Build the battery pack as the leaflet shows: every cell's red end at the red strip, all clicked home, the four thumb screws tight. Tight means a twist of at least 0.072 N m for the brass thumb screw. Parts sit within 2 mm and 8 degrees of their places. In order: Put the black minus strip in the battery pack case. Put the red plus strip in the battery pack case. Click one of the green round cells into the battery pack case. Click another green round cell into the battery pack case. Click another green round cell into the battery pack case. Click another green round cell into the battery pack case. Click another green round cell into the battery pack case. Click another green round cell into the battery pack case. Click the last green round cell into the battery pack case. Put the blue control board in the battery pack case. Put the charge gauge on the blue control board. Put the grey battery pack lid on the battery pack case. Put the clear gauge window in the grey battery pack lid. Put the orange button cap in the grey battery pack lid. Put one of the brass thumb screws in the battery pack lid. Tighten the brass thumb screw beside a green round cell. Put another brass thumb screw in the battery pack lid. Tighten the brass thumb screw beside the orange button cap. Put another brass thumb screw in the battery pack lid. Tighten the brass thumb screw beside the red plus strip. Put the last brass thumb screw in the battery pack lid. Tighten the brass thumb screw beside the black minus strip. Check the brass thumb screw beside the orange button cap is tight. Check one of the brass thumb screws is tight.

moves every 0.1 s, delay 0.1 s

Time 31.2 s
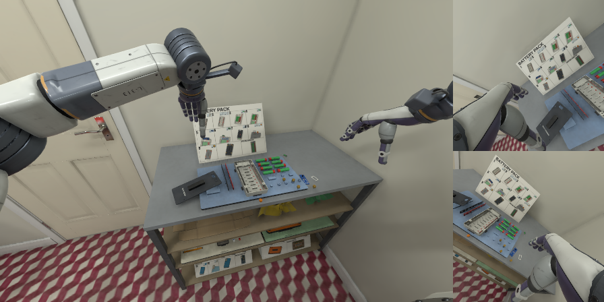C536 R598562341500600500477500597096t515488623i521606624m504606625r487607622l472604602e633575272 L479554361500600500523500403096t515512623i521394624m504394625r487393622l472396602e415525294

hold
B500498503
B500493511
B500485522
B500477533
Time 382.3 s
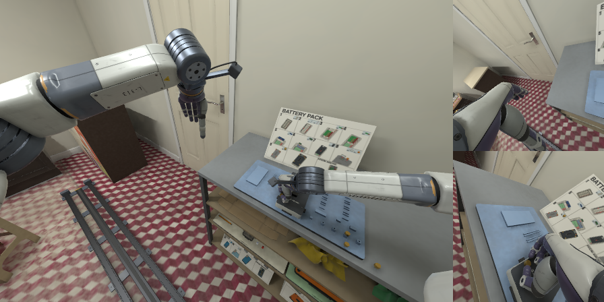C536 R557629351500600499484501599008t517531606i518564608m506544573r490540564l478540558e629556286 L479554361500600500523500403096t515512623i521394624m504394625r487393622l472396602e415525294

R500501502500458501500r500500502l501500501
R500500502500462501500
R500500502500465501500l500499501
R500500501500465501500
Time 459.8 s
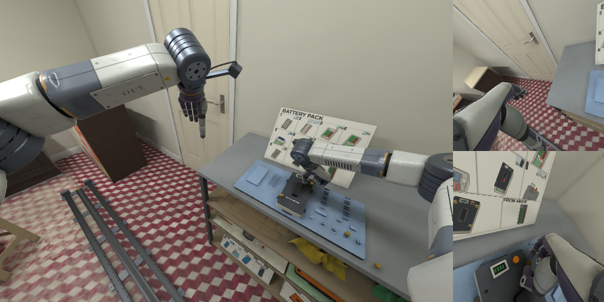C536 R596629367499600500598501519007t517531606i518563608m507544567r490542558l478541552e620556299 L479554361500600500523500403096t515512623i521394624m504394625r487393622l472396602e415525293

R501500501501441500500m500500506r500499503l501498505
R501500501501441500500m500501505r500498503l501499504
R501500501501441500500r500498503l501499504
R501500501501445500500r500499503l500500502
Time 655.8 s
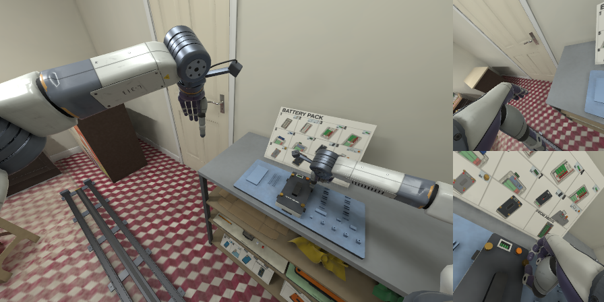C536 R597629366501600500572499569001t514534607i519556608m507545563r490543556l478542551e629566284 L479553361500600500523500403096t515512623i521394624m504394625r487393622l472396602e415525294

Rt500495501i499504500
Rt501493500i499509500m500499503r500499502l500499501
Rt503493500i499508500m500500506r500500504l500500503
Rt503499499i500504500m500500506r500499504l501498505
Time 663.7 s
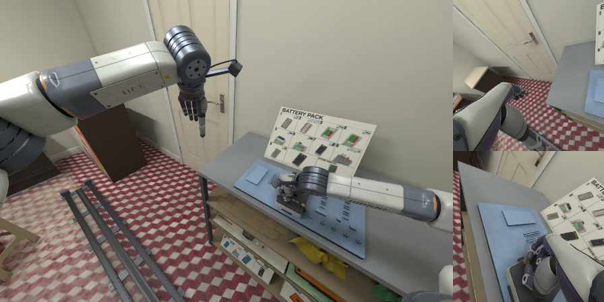C536 R558629351500600500497500600003t514533606i519558609m507545563r489543556l478542551e629567283 L479553361500600500523500403096t515512623i521394624m504394625r487393622l472396602e416525294

Rt502491502m500499506r501496504l500500503
Rt502497499i499505499r500499505l500499504
Rt503501499m500500506r500499503l501497504
R500498500m500500506r500501504l501498504
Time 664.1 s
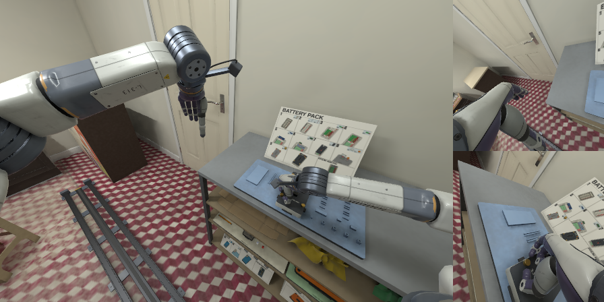C536 R558629351500600500497500600015t516526607i517567608m507544568r490541560l478541555e629567283 L479553361500600500523500403096t515512623i521394624m504394625r487393622l472396602e415525294

R500497500
R500494500r500501503
R500492500r500500502l500500502
R500492500
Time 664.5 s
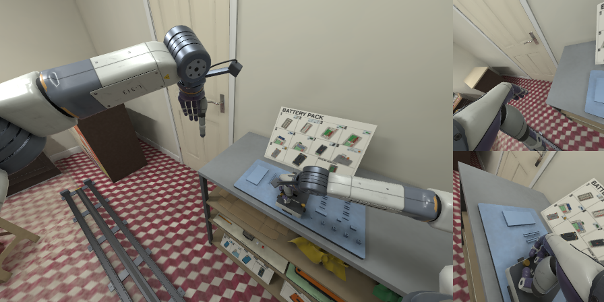C536 R558628351500600500497500600013t517527607i517567608m507544573r490542564l478539558e629567283 L479553361500600500523500403096t515512623i521394624m504394625r487393622l472396602e416525294

R500495500r500499501
Rr500499501
Rm499500501l501500500
hold
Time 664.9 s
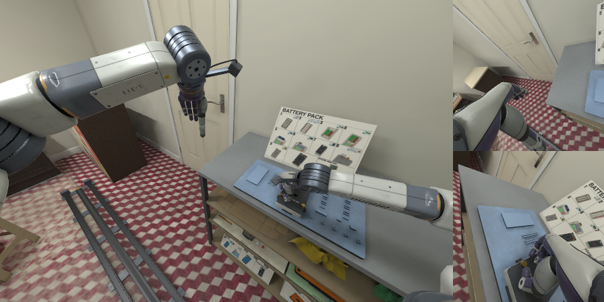C536 R558626351500600500497500600013t517527606i517567608m506544574r490540566l479539560e630567283 L479553361500600500523500403096t515512623i521394624m504394625r487393622l472396602e416525294

Rt499494500i499506500
R500495500t498486505i498517508
R500488500t498483513i498521516
R502473498500499500500t499483516i499515514
R505462494500498500500
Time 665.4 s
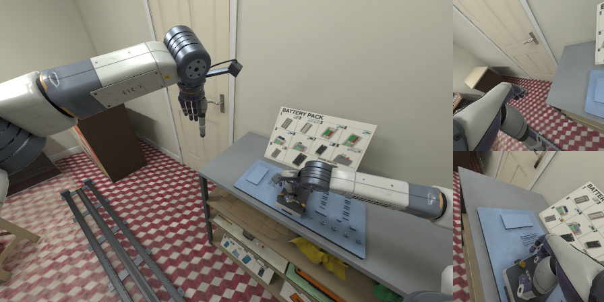C536 R558621351500600500497500600042t516509619i515589623m506544574r490540566l479539560e630565282 L479554361500600500523500403096t515512623i521394624m504394625r487393622l472396602e416525293

R514457485500494500500
R522460477500490500500t500499500
R529466470500487500500
R531471467500485500500
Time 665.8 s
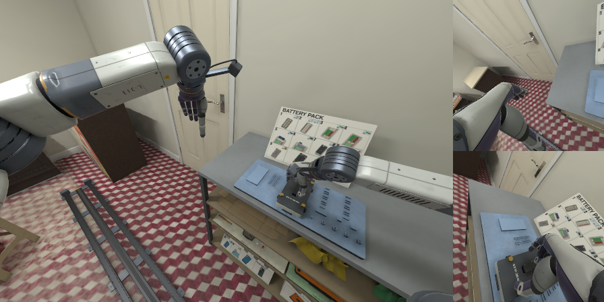C536 R565606343500600500485500599047t516505623i515589624m506544574r490540566l479539560e636556268 L479554361500600500523500403096t515512623i521394624m504394625r487393622l472396602e416525294

R531475468500486500500e510474436
R527479472500487500500
R521483477499490500500
R517487482499492500500
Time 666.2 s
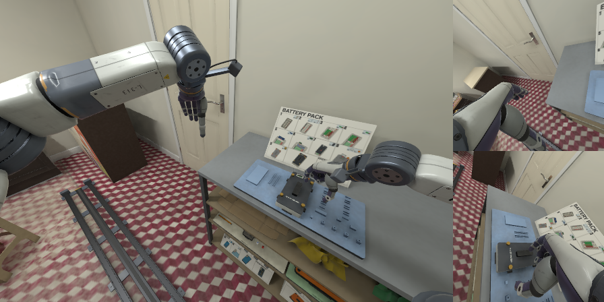C536 R576597332500600501468499595047t516504623i515589624m506544574r490540566l479539560e638547246 L479553361500600500523500403096t515512623i521394624m504394625r487393622l472396602e415525294

R513490487500494500500
R510493491500495500500
R506496494
R504498496499498500500
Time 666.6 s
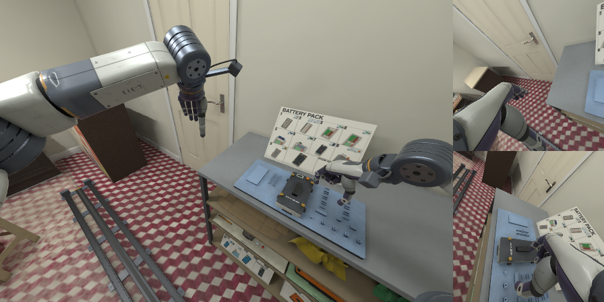C536 R580594328501600501462499592047t516504623i515589624m506544574r490540566l479539560e638545238 L479553361500600500523500403096t515512623i521394624m504394625r487393622l472396602e416525294

R502499498
hold
hold
hold
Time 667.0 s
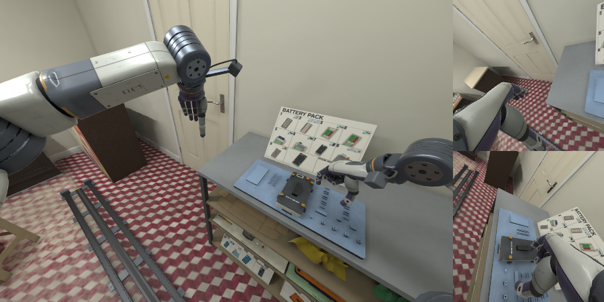C536 R581593327501600500461500592047t516504623i515589624m506544574r490540566l479539560e638545237 L479553361500600500523500403096t515512623i521394624m504394625r487393622l472396602e416525294

R500500500
hold
hold
hold
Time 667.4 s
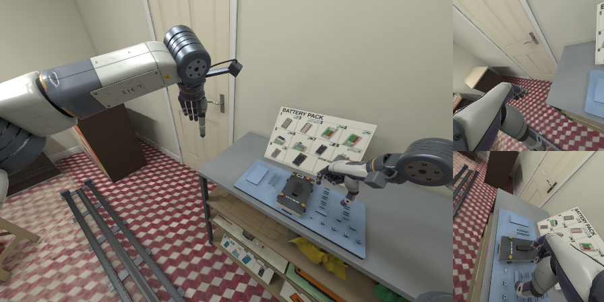C536 R581593327501600500461500592047t516504623i515589624m506544574r490540566l479539560e637545237 L479553361500600500523500403096t515512623i521394624m504394625r487393622l472396602e416525294

hold
hold
hold
hold
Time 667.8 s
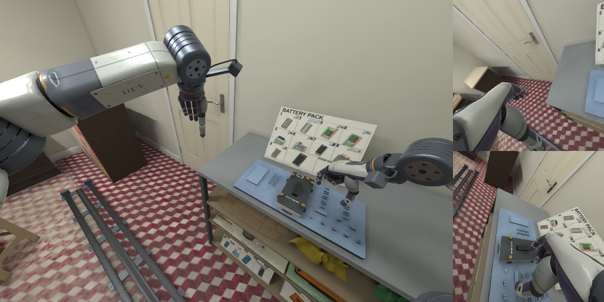C536 R581593327501600500461500592047t516504623i515589624m506544574r490540566l479539560e637545237 L479553361500600500523500403096t515512623i521394624m504394625r487393622l472396602e416525294

done
